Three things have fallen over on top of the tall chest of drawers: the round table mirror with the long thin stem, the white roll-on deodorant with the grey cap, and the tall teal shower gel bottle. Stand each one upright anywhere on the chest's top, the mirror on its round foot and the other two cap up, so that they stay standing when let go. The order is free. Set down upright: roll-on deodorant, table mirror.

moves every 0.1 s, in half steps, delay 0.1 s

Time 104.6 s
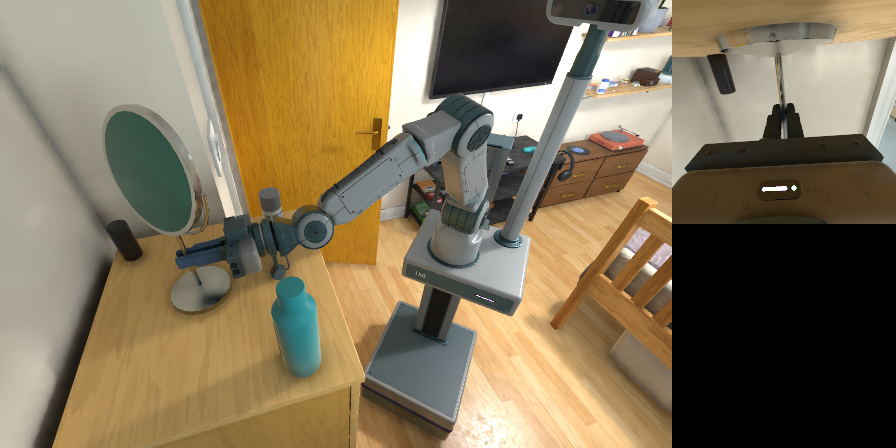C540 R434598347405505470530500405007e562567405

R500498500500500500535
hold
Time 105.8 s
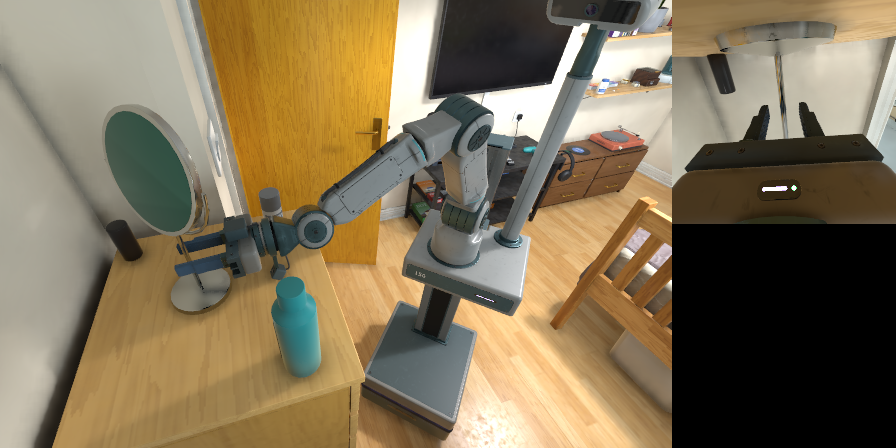C540 R434598347405505470530500405042e562567405

R504500502
R521498507
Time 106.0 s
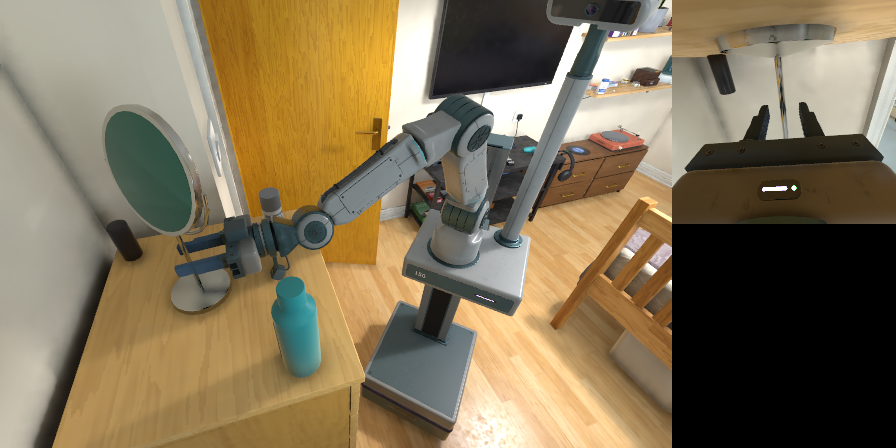C540 R434598347405505470530500404042e562567405

R543496512
R567486521
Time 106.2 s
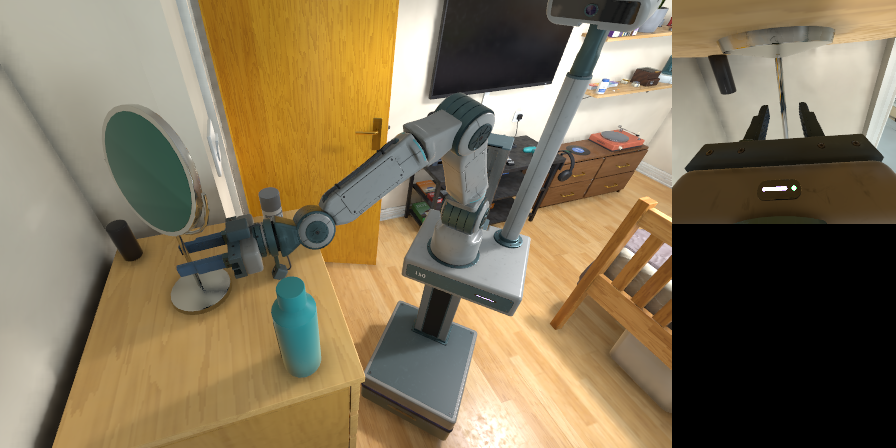C540 R436598348405505470530500404042e563567406

R581480524
R580474526
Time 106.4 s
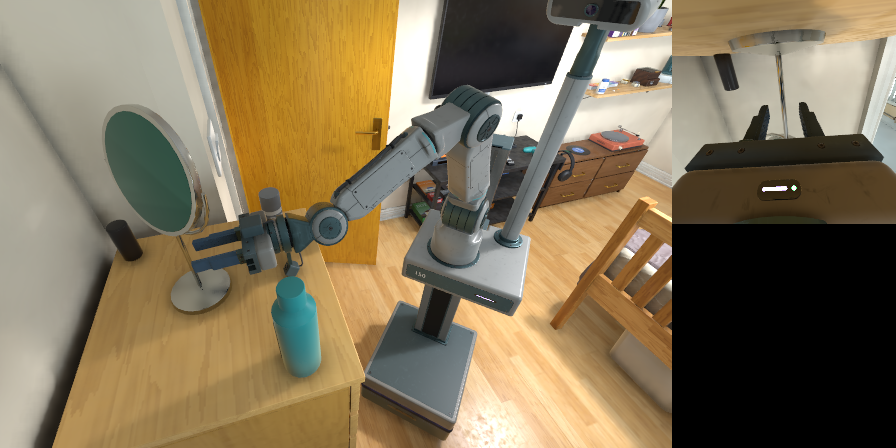C540 R445597350405504470530500405042e571561413

R569472521
R554478517
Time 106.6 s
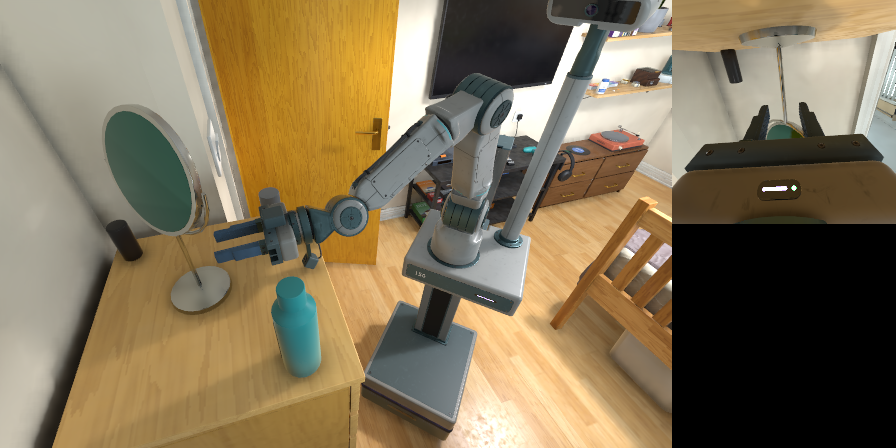C540 R452595353405504470530500405042e574560416

R539490510
R522498505
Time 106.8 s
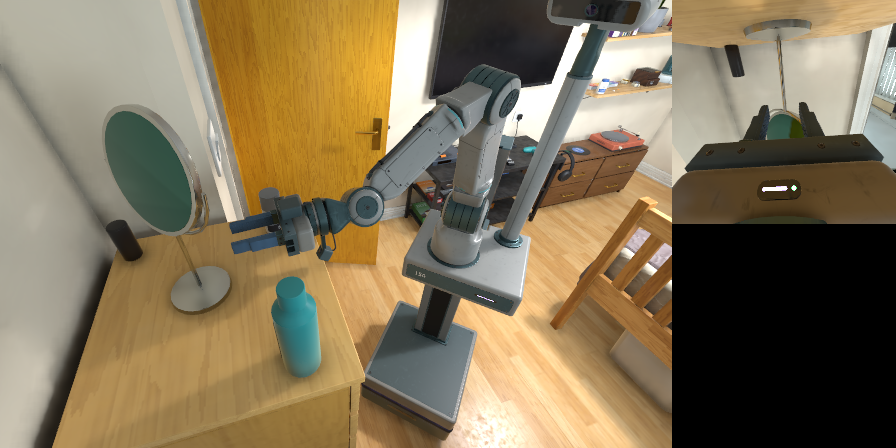C540 R459592355405505470530499405042e580557422

hold
R498500499502500501500
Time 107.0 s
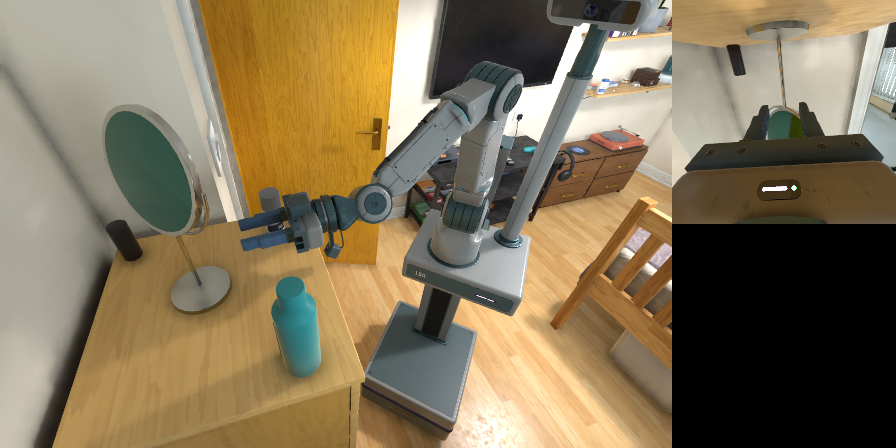C540 R461592355405505470530499405042e580557423

hold
hold
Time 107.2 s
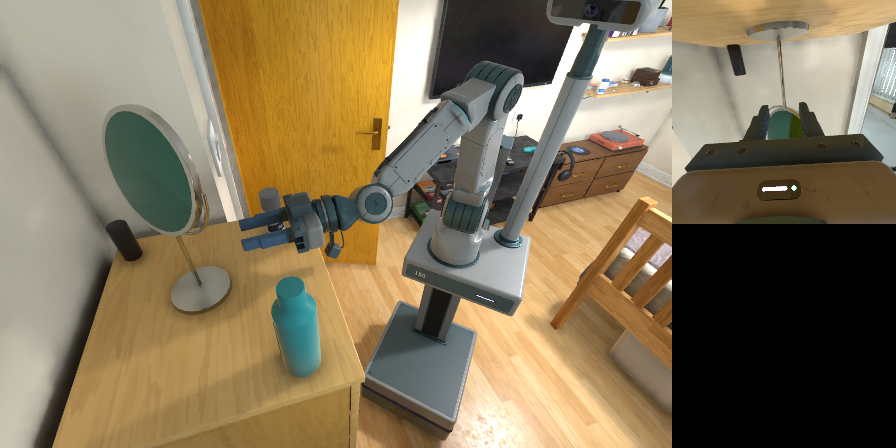C540 R460592355405505470530500405042e580557423

hold
hold
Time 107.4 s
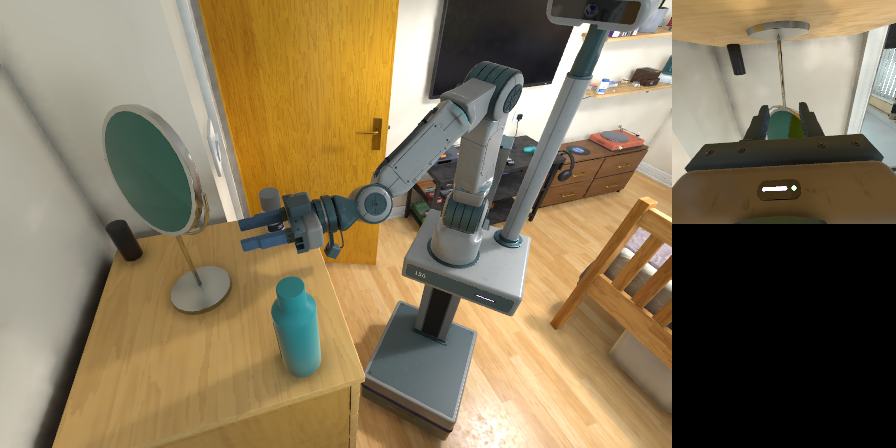C540 R460592355405505470530500405042e580557423

hold
hold
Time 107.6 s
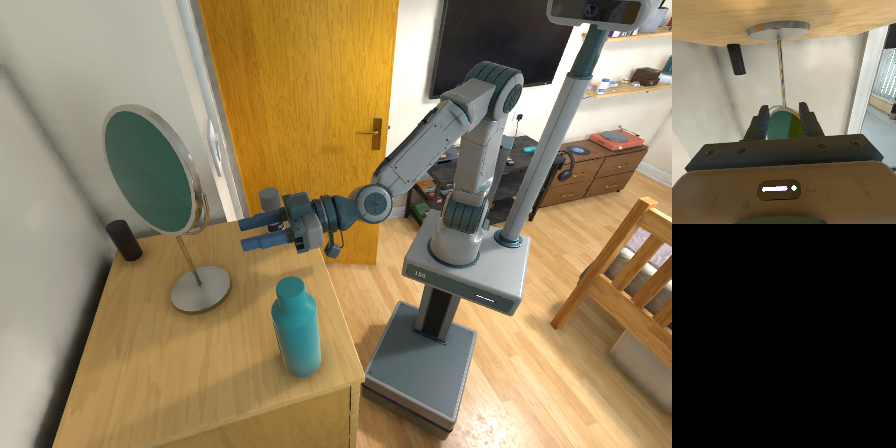C540 R460592355405505470530500405042e580557423

hold
hold
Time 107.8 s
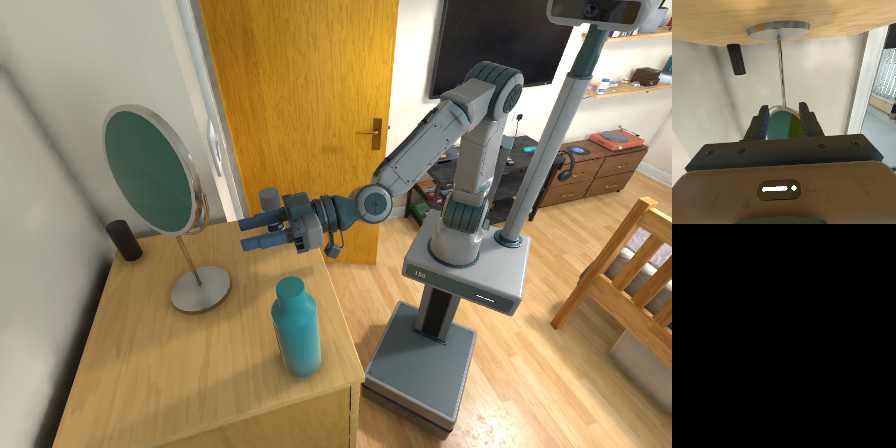C540 R460592355405505470530500405042e580557423

hold
hold
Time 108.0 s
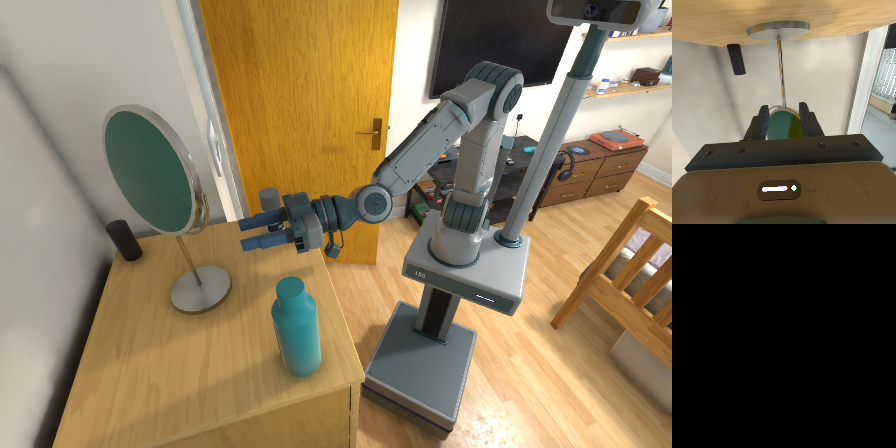C540 R460592355405505470530500405042e580557423

done
